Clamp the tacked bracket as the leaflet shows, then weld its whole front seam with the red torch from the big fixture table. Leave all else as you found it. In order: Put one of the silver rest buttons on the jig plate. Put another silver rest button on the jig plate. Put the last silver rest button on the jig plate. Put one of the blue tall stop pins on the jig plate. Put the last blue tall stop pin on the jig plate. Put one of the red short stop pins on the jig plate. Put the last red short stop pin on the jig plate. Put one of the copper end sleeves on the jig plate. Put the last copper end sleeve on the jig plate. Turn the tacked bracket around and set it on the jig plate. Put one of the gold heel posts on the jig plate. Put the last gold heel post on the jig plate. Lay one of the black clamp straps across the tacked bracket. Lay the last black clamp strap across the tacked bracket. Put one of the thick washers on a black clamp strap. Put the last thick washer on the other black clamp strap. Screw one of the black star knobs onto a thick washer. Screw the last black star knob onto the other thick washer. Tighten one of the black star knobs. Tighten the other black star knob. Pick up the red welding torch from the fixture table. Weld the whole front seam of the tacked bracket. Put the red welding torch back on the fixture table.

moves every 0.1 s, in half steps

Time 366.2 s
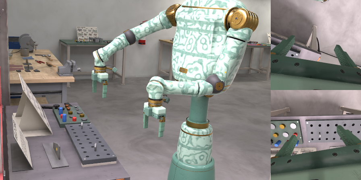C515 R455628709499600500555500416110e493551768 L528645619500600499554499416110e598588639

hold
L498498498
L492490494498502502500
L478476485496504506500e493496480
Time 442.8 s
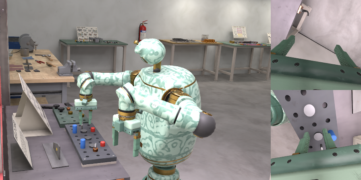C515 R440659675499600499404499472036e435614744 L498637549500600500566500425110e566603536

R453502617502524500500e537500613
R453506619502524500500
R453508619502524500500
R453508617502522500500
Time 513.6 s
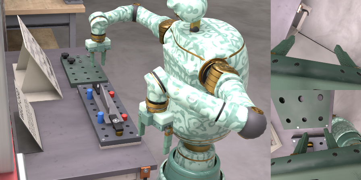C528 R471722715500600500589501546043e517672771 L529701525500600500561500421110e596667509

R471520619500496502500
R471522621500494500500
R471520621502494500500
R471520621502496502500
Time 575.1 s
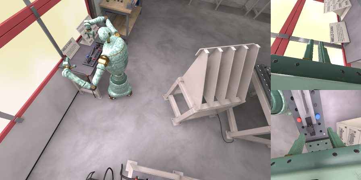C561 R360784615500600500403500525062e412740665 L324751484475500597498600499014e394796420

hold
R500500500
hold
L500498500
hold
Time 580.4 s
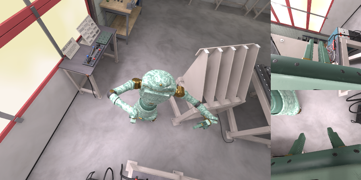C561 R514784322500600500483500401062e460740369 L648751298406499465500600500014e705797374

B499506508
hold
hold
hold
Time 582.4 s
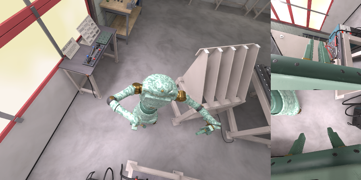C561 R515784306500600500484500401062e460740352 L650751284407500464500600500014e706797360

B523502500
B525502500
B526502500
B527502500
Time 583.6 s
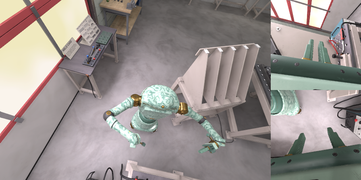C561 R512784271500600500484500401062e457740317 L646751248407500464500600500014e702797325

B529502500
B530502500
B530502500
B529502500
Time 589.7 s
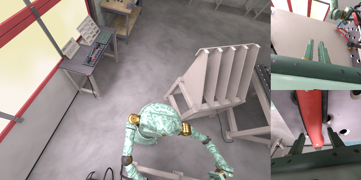C561 R529836190471595508491506401062e499763238 L641751199407500464500600500014e698796275

hold
hold
R500502500500500500460
R500502500500500500460
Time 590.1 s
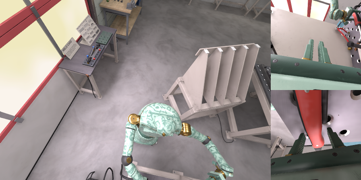C561 R529836190471595507491505401045e499764238 L641751199407500464500600500014e698796275

R501502502502500499460
R500500503500500500467
hold
hold
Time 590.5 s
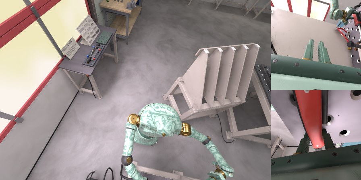C561 R529836190471595507490505401034e499764238 L641751199407500464500600500014e698797275

R500486503
R496460505
R494428505
R491406507
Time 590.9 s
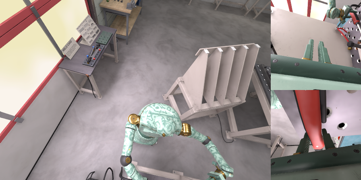C561 R528827191470595507491505401034e497759238 L641751199407500464500600500014e698797275

R486398511e473444511
R483396511e471442515
R483400513500502497500e475438517
R482400516
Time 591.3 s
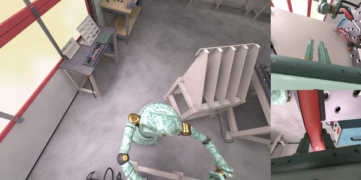C561 R524808193471595508491506401034e491747241 L641751199407500464500600500014e698797276

R482406526502504496500
R484414545505510491500
R487430565512518483500
R492446582516524475500
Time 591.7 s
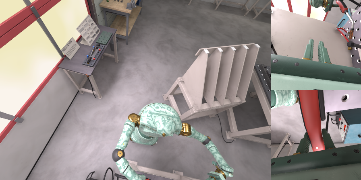C561 R521793204481597515484512402033e483737247 L641751199407499464500600500014e698796275

R497454591519526473500
R498458595521528471500
R497460591524530469500
R493462586526530468500
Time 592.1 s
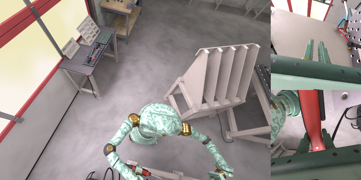C561 R520786223507595531470531410033e466740255 L641751199407499464500600500014e698796276

R490464579527534464500
R488466573531538458500
R486468567535542453500
R483468563536544452500
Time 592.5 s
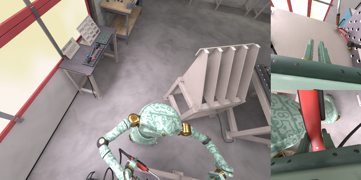C561 R517781237545579542461559429033e450751268 L641751199407500464500600500014e698796276

R480468556536544452500
R479468544536542452500
R480472530536542452500
R480474520536542452500
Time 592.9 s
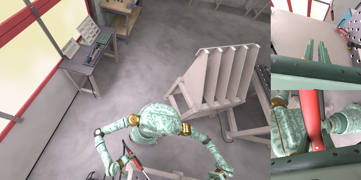C561 R513776245580547537469585458033e438762286 L641751199407500464500600500014e698796276

R481476515536542452500
R479476512535542453500
R479478509531538456500
R482482506526530462500
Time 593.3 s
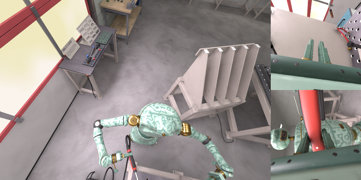C561 R509773247598512517491598484033e433766305 L641751199407500464500600500014e698796275

R488486504519518475500
hold
hold
R502494503499500496500
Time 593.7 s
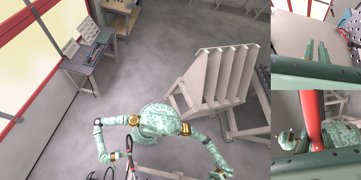C561 R508772247599505512496599490033e433766310 L641751199407500464500600500014e698796276

hold
hold
hold
R501494502
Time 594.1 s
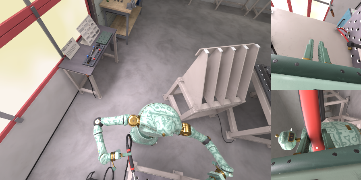C561 R508772247599505512496599490033e433766311 L641751199407500464500600500014e698796276

hold
hold
B499499498
B498496496
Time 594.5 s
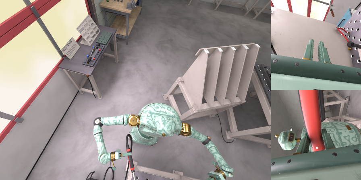C561 R507772247599505511496599490033e433766311 L641751199406500465500600500014e697796275

B497493493
B496491490
B494488487
B493486485
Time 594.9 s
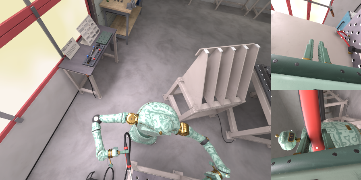C561 R501772252600505508496599490033e429766317 L632751200405500468500600500014e692796274

B492483482
B491480479
R500494503 B489478476
B488476473
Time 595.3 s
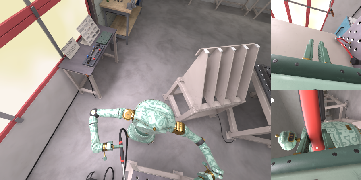C561 R488772263600505501496599491033e421766332 L616751202403500474500600500014e682796273

R501492504 B487474471
B485471469
B484469467
B483467464
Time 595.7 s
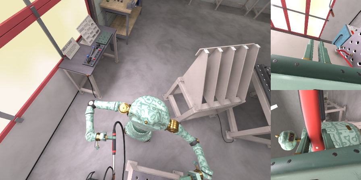C561 R471772280600505492495599491033e412766354 L593751207401500483500600500014e665796271

B482465462
B481463459
B480461457
B479460455
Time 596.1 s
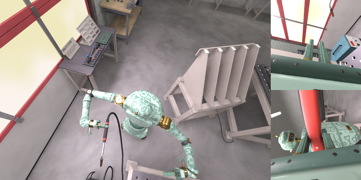C561 R452772304598505479494599492033e402766384 L564751217400500496500600500014e644796271

B478459454
B477457452
B476455451
B476454450
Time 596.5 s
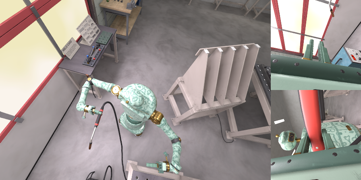C561 R434772335594505465492599493033e396766421 L532751233401500510500600500014e620796275

B475453448
B475453448
B474450446
B474450445
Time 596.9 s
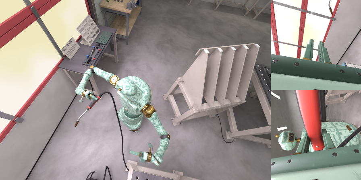C561 R419772371587505451491599494034e395766462 L499751255403500526500600500014e593796283

B473449444
B473450444
B473450444
B473449444
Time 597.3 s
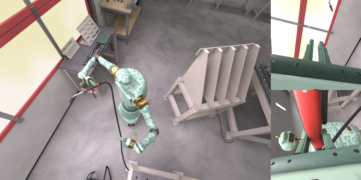C561 R410772412577505437491599496034e401766505 L470751284409499541500600500014e567796296

B472448443
B473450444
B473449444
B473449444
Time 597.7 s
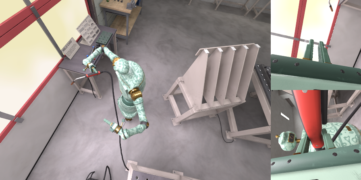C561 R407772454565505424490599497034e415766548 L445751318417499556500600500014e543796313

B473450445
B474451446
B474450445
B474452447
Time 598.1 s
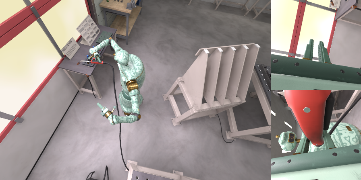C561 R412772495552504415490599499034e435766586 L426751354428500569500600500014e522796334

B475453448
B476454450
B476455451
B477456452
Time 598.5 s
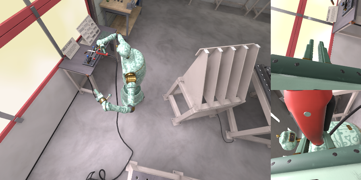C561 R422772532540504408491600500034e458766618 L415751390439500579500600500014e507796356

B478458453
B479460455
B480461457
B480462459
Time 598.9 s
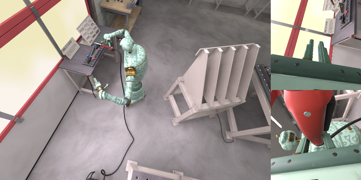C561 R435772562528504404490600502034e482766643 L410751422450499586500600500014e496796377

R503494500496500501500 B481464461
B483467464
B484469466
R500496497498498501500 B485471468
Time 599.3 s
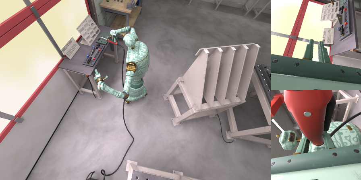C561 R449772585517503402490600502034e506766662 L409751449459500591500600500014e489796395

B487473471
R503494500 B488475473
B489477475
B490480478
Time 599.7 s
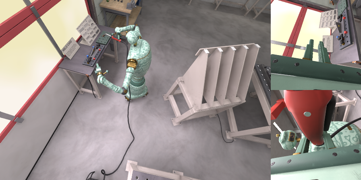C561 R461772601510504401490599503034e524766673 L410751469466500594500600500014e485796409

B491483481
B492485484
B494487486
B495490489
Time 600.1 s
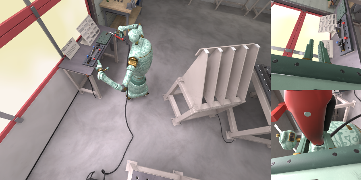C561 R468772610505504400490599503034e535766680 L411751480471500596500600500014e484796418

B496493492
B498495495
hold
hold
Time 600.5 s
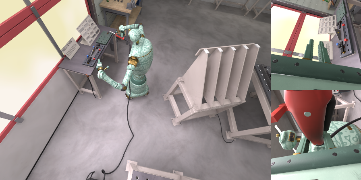C561 R470772613504503400491600503034e539766682 L412751484472500596500600500014e483796421

hold
hold
hold
hold
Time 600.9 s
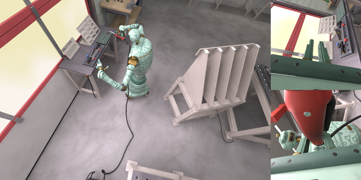C561 R470772612504504400490599503034e539766682 L412751483472500596500600500014e483796421

hold
hold
hold
hold
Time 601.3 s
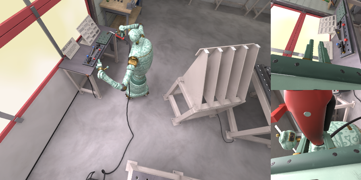C561 R470772612504504400491600503034e539766682 L411751483472500596500600500014e483796421

hold
hold
hold
hold
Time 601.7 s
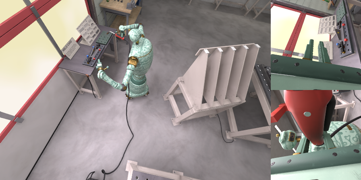C561 R470772612504504400491599503034e539766682 L411751483472500596500600500014e483796421

hold
hold
R493500478498496501500 L490508520497502500500
R482504453498492501500 L479516542493506501500
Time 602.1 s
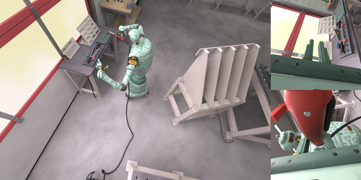C561 R469772609506504400491600503034e538767682 L410752486473501596500600499014e482796421

R471508434496488501500 L467524556490508500500
R467510424497488502500 L462528562490508497500
R466512417497488502500 L461528568489508499500
R466512417495490504500 L464528568489508499500
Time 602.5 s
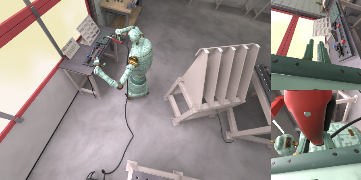C561 R461776593515503401490599501034e521773679 L402758500480509597501600491014e472791424

R466512417494490502500 L463528567489508499500
R466512417496488501500e413520463 L461528568489508499500
R465512416497488502500 L463528569487508500500
R465512416497490502500 L463528569487506500500
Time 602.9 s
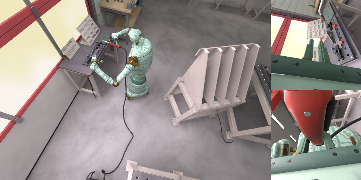C561 R453779575524501403490599498034e502778672 L394764514486518597501598482014e460792433

R466512417497490502500 L463526569489506499500
R466512417495488504500 L464526568489508499500
R466514420495488504500 L463528567487508500500
R467520422497490502500 L461528568488508501500
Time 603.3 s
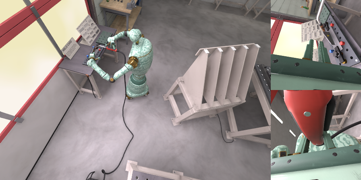C561 R446783558534499406489599496034e485782658 L385771529492526596500597474014e448791446

R472524438497494502500 L463528567490508500500
R479528453 L464528568489508499500
R484534467 L464526568487506500500
R485536474498500501500 L463526569487506500500
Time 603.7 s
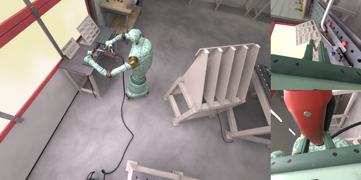C561 R441791549536499407489599495034e477786647 L377777543498533594499594467014e439788461

R487536480 L461526568489506499500
R492534483 L461528568489508499500
R497518492 L468524560489506499500
R500502497 L476518551490506500500
